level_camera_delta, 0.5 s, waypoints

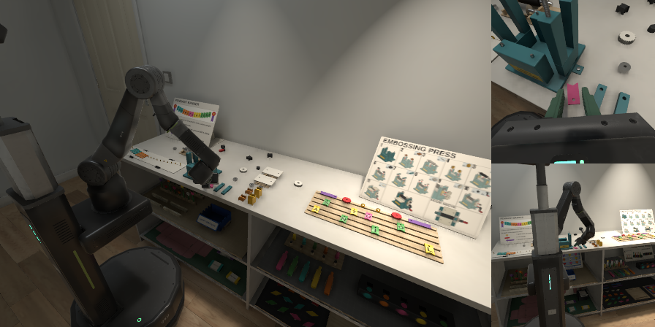R -169 619 920, 3 67 74, 100 -1 -3, 31. Base. Camera 654, 1 49 87, 100 -1 0

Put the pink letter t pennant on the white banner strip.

R499519505500500501500
